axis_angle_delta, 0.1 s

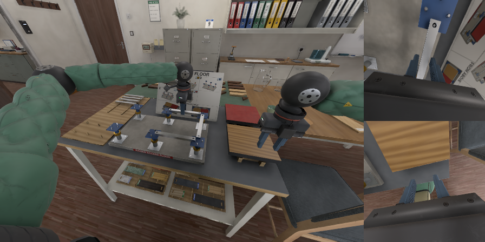R 499 -221 123, 0 0 -100, -3 -100 0, 42. L 710 130 94, 0 0 -100, 100 -2 0, 27. Base. Camera 147 17 452, 78 17 -60, 21 -98 0

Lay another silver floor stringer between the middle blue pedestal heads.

right position: 0.0 0.0 0.0
left position: 0.4 1.0 2.6
base: 0.0 0.0 0.0
